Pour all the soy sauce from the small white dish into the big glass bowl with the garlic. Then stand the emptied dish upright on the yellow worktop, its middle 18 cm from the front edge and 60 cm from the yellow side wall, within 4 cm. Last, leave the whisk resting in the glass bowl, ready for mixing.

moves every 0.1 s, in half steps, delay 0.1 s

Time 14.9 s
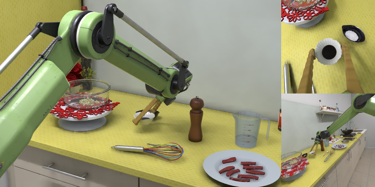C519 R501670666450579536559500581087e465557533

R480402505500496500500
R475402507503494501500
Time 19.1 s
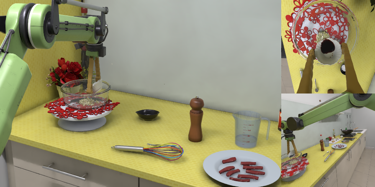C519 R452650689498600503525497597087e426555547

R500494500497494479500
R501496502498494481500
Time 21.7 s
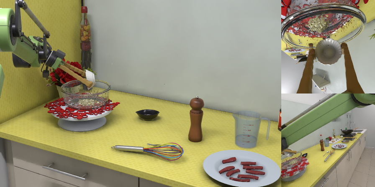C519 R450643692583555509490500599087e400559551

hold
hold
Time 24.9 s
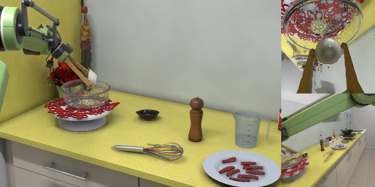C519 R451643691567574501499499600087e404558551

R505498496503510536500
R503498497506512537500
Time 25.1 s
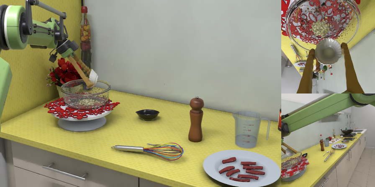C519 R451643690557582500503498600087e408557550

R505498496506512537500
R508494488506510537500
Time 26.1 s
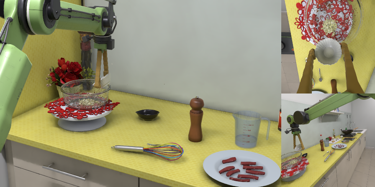C519 R462639676493600503527500596087e429543538

R537486452509514533500
R544496447510512533500
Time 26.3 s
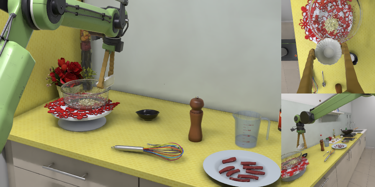C519 R466638671480598507532500595087e434539533

R549510443513512534500
R557526437512512532500
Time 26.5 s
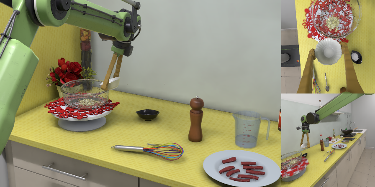C519 R471638665469594513536499593087e438536529

R564540433510510526500
R565552435507508521500
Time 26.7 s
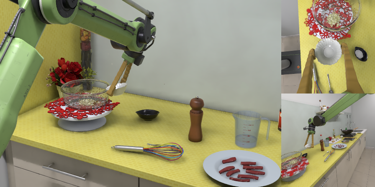C519 R477642658459589519541499591087e444534524

R564560438506508519500
R559566442505508515500
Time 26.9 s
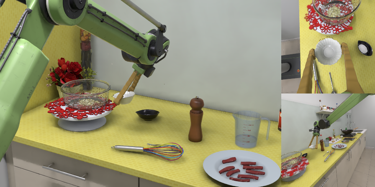C519 R484648651453585523544499590087e449534521

R556572448504506514500
R543582459504504509500
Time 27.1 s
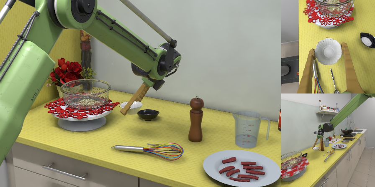C519 R490656645449581527547500588087e455536520

R532590470502502505500
R517584484
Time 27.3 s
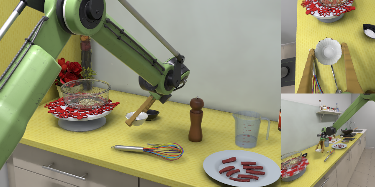C519 R495665641446579530548500588087e460539521

R508570494500500500500
R503550497
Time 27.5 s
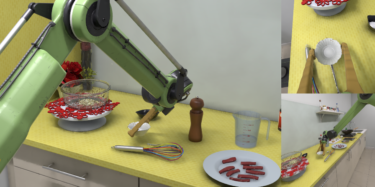C519 R496674640446579530548500588087e464544523

R501530497
R499512498
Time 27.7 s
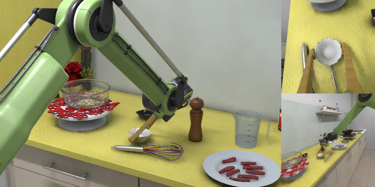C519 R497680640446578530548500588087e465548525

hold
hold
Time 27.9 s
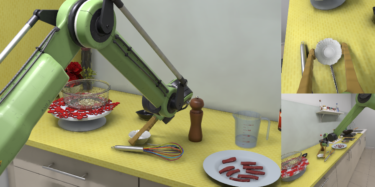C519 R497681640446579530548500588087e466549526

hold
R499498498
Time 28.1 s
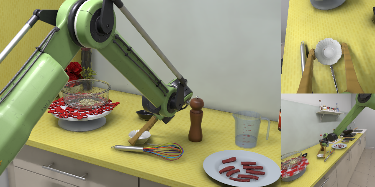C519 R497681640446579530548500588087e466549526

hold
R499498498500500500510
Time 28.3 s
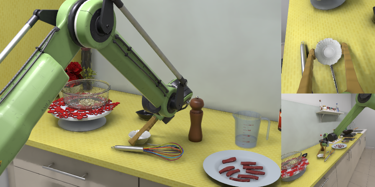C519 R497681640446579530548500588087e466549526

hold
hold
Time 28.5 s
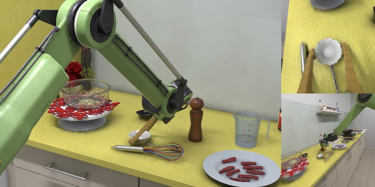C519 R497681640446579530548500588087e466549526

hold
hold
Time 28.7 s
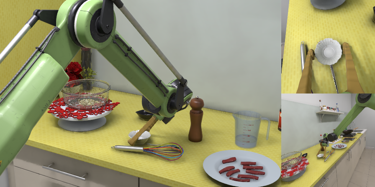C519 R497681640446579530548500588096e466549526

hold
hold
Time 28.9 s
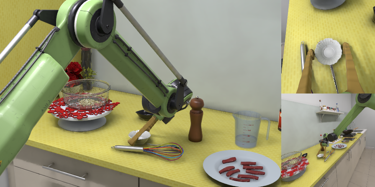C519 R497681640446579530548500588096e466549526

hold
hold
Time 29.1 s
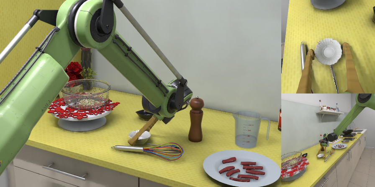C519 R497681640446579530548500588096e466549526

hold
hold
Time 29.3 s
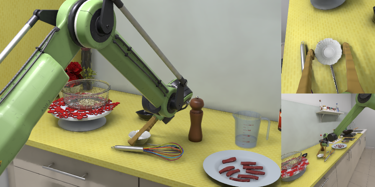C519 R497681640446579530548500588096e466549526

R501476497498500496500
R505454496496500491500
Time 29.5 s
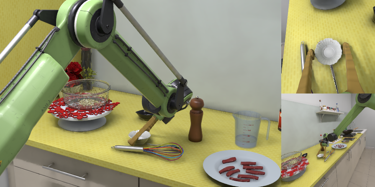C519 R497681640446579529548500588096e466549526

R502434490493500484500
R500430487488498479490
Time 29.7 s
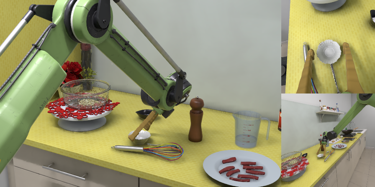C519 R497675639449582528548500588096e464545524

R489450481486496474500
R479474474486494469481
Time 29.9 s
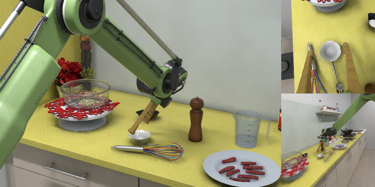C519 R497668637456587523547500588096e460540521

R476490471486492469500
R477494469486492469482
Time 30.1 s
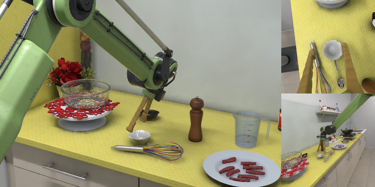C519 R494666635466593517545500589083e454534519

R477494469485492467500
R475494470485492467490
